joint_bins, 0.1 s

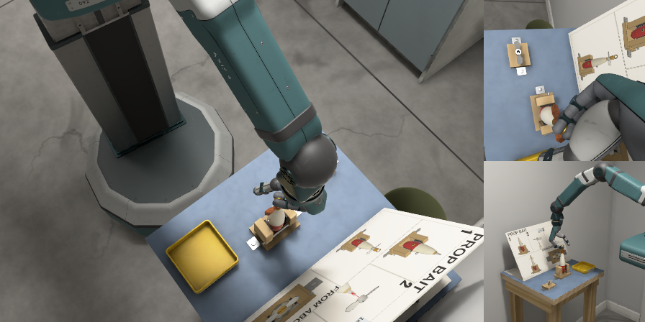R joints -12 56 76 48 -34, 603 107 184, -42 -43 -80, 56 57 -60, 21, tips 15 8 124, 20 43 117, 5 44 112. Torso joints 869. Camera 821 -71 1022, -35 18 -92, 50 87 -2

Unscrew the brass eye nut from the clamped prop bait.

126 126 133 126 89 63 128 128 128 128 128 128 128 129 130 128
